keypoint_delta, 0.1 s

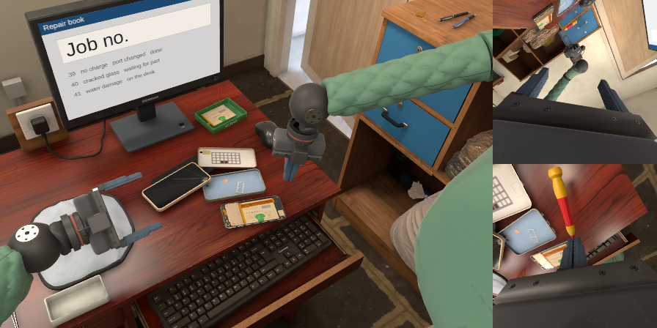R 132 762 721, -11 99 -3, 99 11 -1, 1. L -171 672 552, 85 0 53, -38 -71 60, 94. Base. Camera 824, 3 71 70, 100 -4 0

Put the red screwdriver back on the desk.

R496521500523503510513499502 L500500500 B500500500
